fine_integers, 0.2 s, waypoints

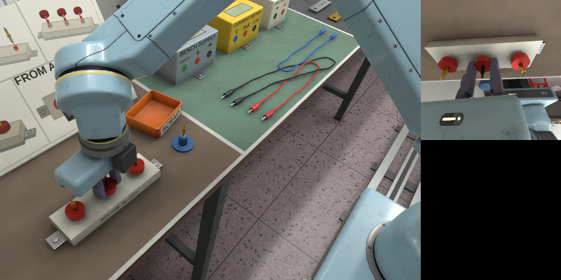R 517 232 48, -1 0 -100, 14 -99 0, 25. Camera 232 410 490, 37 -58 -72, -78 -62 11
51726,23156,4798,31331,2182,-86,2510

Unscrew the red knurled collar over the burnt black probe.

52161,23242,4798,30996,5736,-51,3729
